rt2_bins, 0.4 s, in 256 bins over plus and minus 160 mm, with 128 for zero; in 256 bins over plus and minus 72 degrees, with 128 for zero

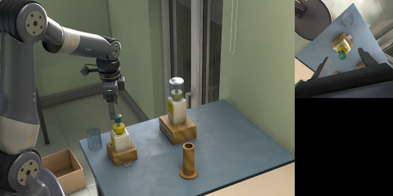R 417 215 203, 1 4 -100, 42 91 4, 80. Base. Camera 65 -857 902, 35 79 -51, 90 -44 -6

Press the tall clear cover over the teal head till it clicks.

0 108 155 117 138 132 67 68 128 128 128
